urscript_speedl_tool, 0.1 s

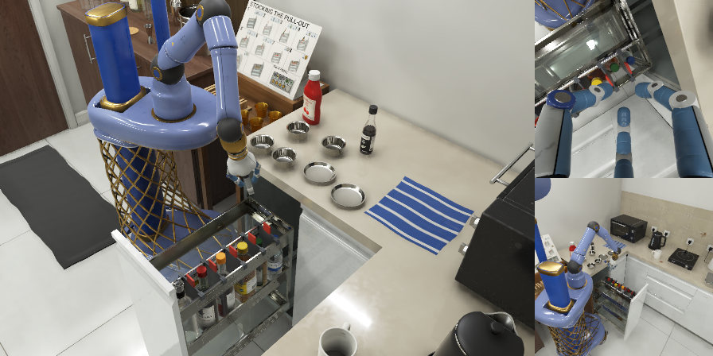R -55 984 1133, 18 97 19, 95 -12 -27, 32, tips 0 -24 146, 21 12 146, -21 12 147. Base. Camera 1480, 0 65 76, 100 -1 0

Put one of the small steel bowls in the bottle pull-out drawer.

speedl(in_tool([0.223, 0.091, -0.049, -0.10, 0.18, 0.00]), a=5)
rq_move(197)
set_thumb([0.000, 0.000, 0.000])
set_index([0.000, 0.000, 0.000])
set_middle([0.000, 0.000, 0.000])
set_base([0.000, 0.000, 0.00])
